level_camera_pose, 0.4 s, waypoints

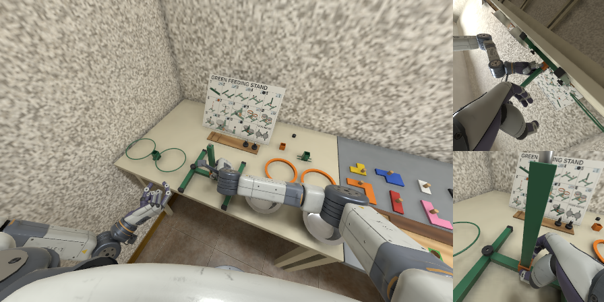R -57 602 391, -45 87 19, 36 -2 93, 24, tips 15 25 124, 23 64 125, 6 63 125, -10 43 56, -22 42 51. L -257 529 282, 0 -15 99, -100 1 0, 38, tips 15 -20 124, 23 -73 126, 6 -73 125, -10 -40 66, -22 -40 59. Base. Head 8 49. Camera 1499, 0 76 65, 100 0 0
R486650348455587519536498593024t500500500i500500500m500500500r500500500l500500500 L436632321500485599400501500038t500500500i500500500m500500500r500500500l500500500 B500500500 E500500

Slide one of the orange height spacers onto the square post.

R486650348455587519536498593039t500494500i500508500m500510500r500499503l500499503 Lt500499500i500499500m500499500
